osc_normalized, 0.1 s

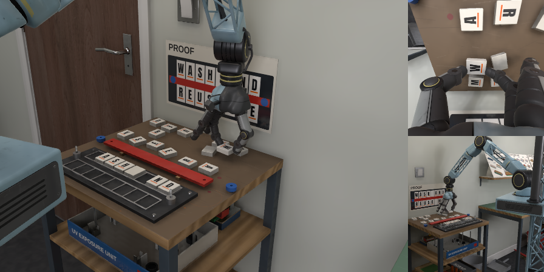R 791 -157 49, 0 -1 -100, 35 94 -1, 38, tips 0 -32 176, 30 107 171, 0 30 178, -30 110 169. Base. Camera -215 -483 524, 85 34 -40, 38 -92 2

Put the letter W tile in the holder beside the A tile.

[-0.052, 0.106, 0.019, 0.001, 0.000, 0.138, 0.69, 0.000, 0.000, 0.000, 0.000, 0.000, 0.000, 0.000, 0.000, 0.000, 0.000, -0.016, 0.011, 0.000, 0.000, 0.000]
